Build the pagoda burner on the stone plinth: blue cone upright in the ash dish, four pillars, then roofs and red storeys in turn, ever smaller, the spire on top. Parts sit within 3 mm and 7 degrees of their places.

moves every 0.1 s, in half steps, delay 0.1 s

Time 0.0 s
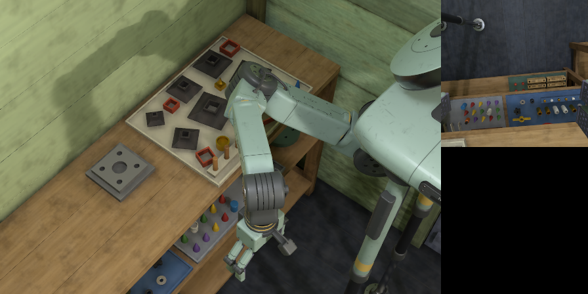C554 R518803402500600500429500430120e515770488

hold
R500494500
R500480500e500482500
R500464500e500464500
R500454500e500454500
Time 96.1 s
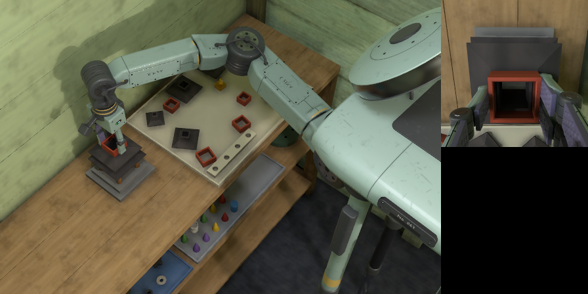C554 R427836499500600500423499564047e512783529

hold
hold
hold
R500500500500500500512
hold
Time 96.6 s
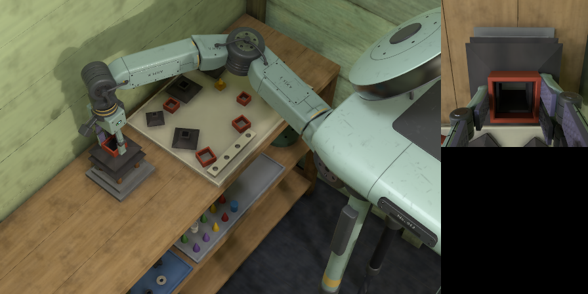C554 R427837499500600500423499564047e512783529

hold
hold
R500494500
R499482498
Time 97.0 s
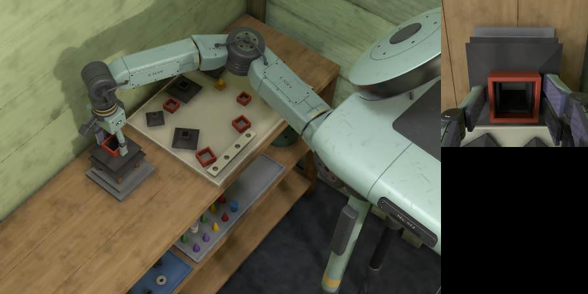C554 R427837499500600500423499564059e512783529

R503468503
R509460513
R523464536
R540478563
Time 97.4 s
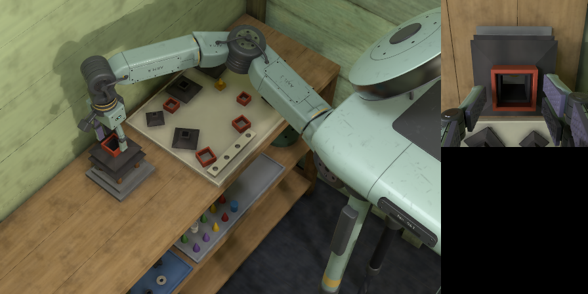C554 R428830501499600501423499564059e515780530

R553494584500498500493e557506546
R559502594
R560510596499498498500
R561516593499498498500
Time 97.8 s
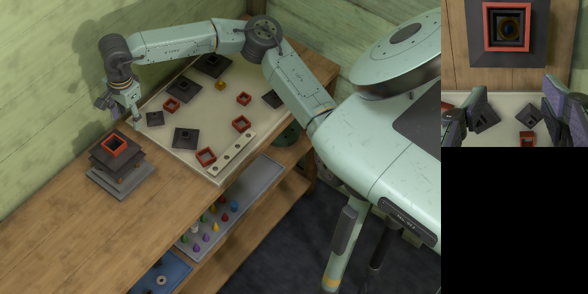C554 R439829518499600501423499563052e529781540

R559520591
R559524591502498499500
R559526594502498499500
R558526593
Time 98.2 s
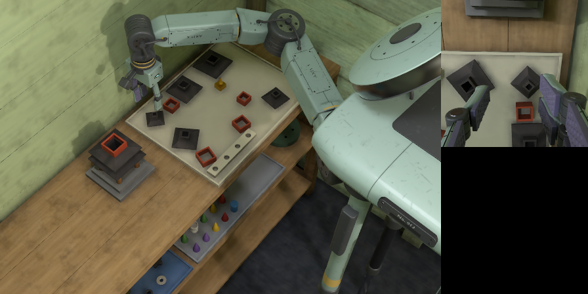C554 R452833537500600500421499562052e543784546

R559526591500498500500
R561528593
R558526590500498500500
R556526591500498497500
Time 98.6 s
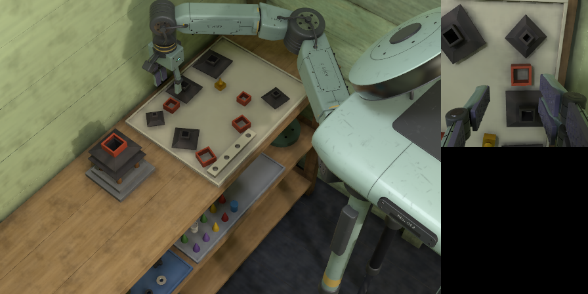C554 R464839557499600500421499561052e556788550

R556526591502498499500
R559526594500498500500
R561526593500498500500
R558526590500498500500
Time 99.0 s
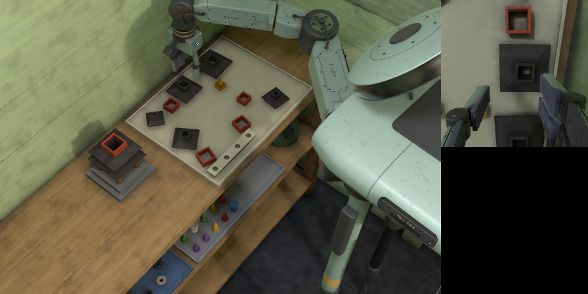C554 R477844577500600500420500560052e564791552

R554526585
R552524579502498499500
R540522563
R531522549
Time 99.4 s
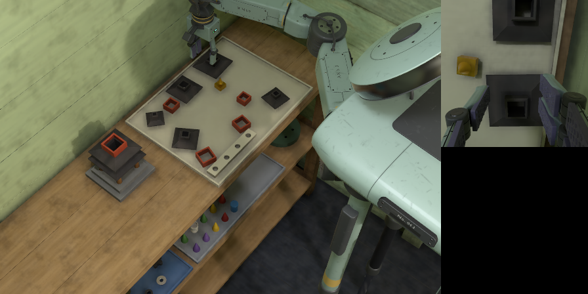C554 R488850594500600499419501558052e568794552

R519522531
R510518518
R502510506
R501504502
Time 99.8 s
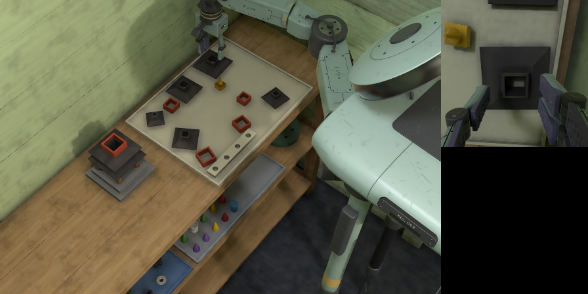C554 R491854600500600500419501558052e568796552

hold
hold
hold
R500510500
R500522500
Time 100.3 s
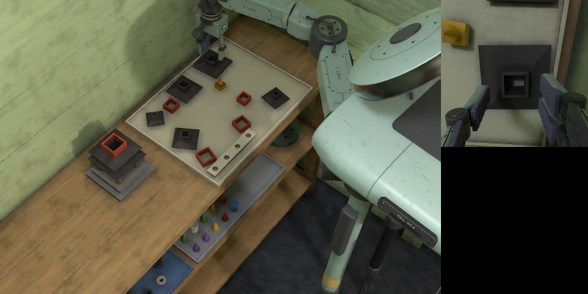C554 R491855600500600500419500558052e568796552

R500532500500498500500
R500532500500498500478
R500526500
R500516500
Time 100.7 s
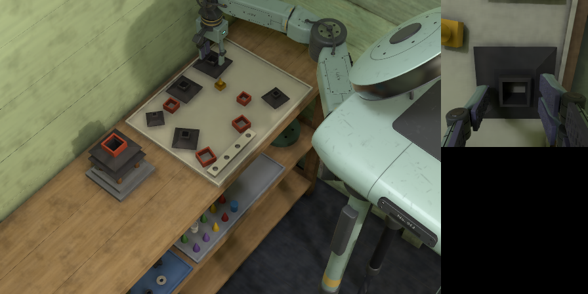C554 R492861600500600500418500558046e568799553

hold
R500502500
R500500500500500500490
R500500500500500500490
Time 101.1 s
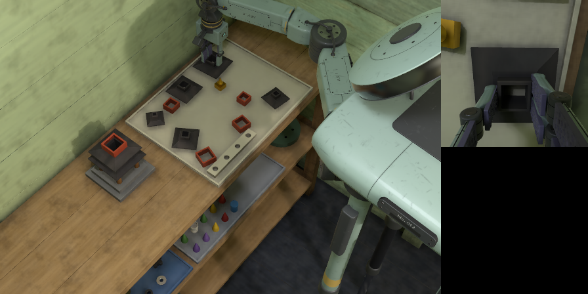C554 R492862600500600500418500558033e568800553

R500500500500500500490
hold
R500498500
R499488498
R497472497
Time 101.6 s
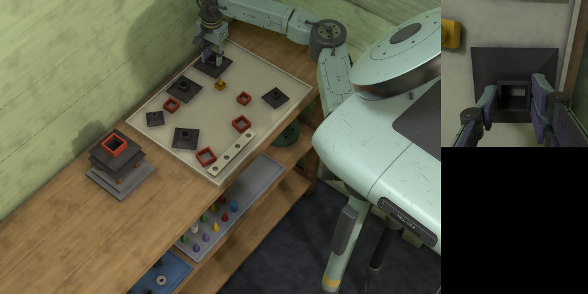C554 R492861600500600500418500558033e569799553

R491452487
R480438470
R465438446500502500500
R453448427
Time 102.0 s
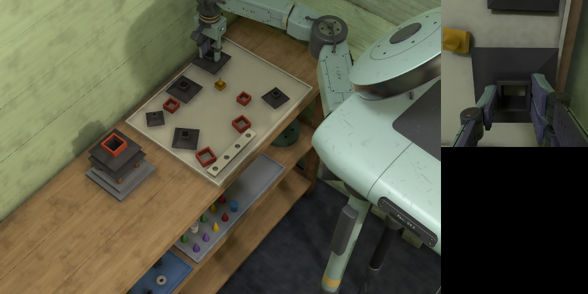C554 R489851595500600500418500558033e568793552

R446460415498502501500
R444466409498502501500
R444470409e466490497
R442472410499502498500
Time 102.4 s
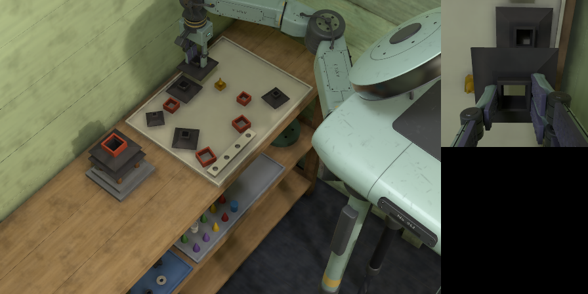C554 R477843577500600501419499559033e563789551

R442474410499504498500
R442472410
R442470410498502501500
R443470412498502501500
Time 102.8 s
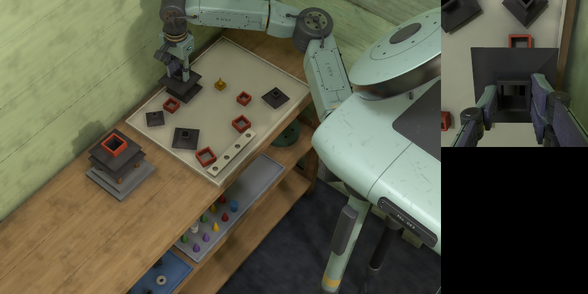C554 R465837558501600500420500561033e553786549

R442472410
R442472410500502500500
R441470409
R441470409500502500500
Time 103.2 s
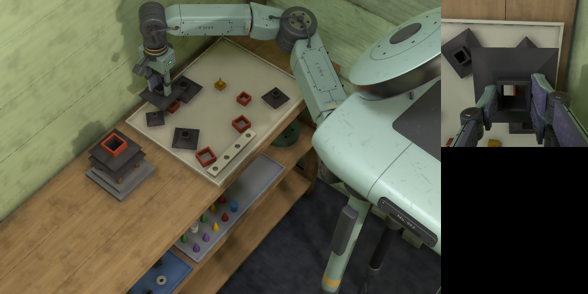C554 R453831540500600500421500562033e540782545

R444474409498502501500
R442474407498502501500
R442478410500504500500
R443482412
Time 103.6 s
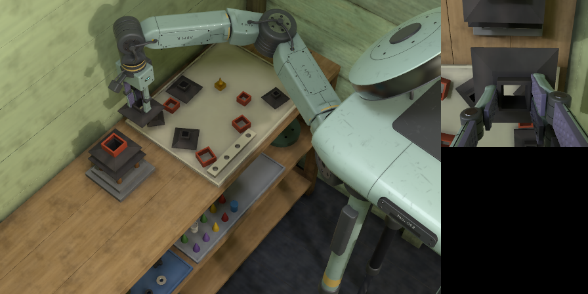C554 R441825520500600500422500563033e526778537

R447486416
R453490427500502503500
R462498443
R472504458
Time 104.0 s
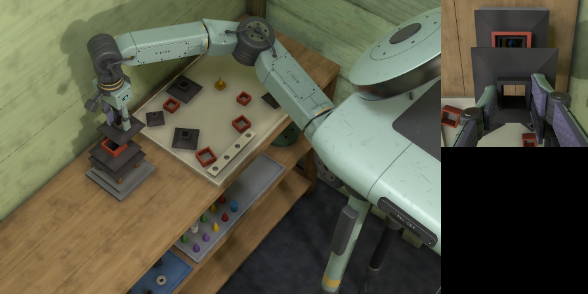C554 R430823504500600500424500564033e515777529

R482510473
R492510488
R497506497
R499502498
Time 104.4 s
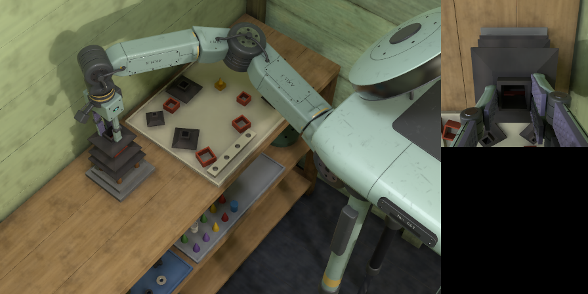C554 R427824499500600500424500565033e512778527

hold
hold
R501506502
R501514502502498499500
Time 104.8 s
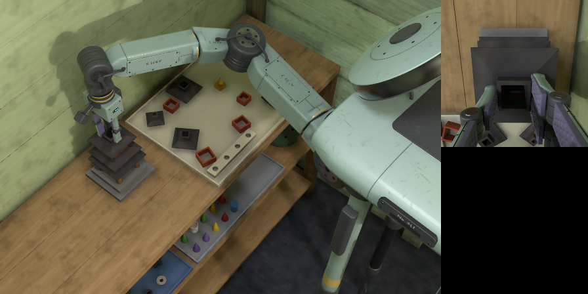C554 R427825499500600500424500565033e512778527

R500518500
R500518500
R500514500
R501510502
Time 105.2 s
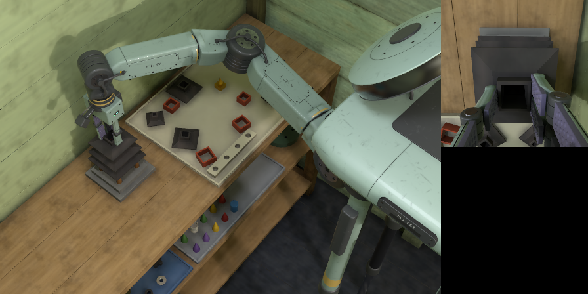C554 R427828499500600501423500564033e512779527

hold
R500502500
hold
hold
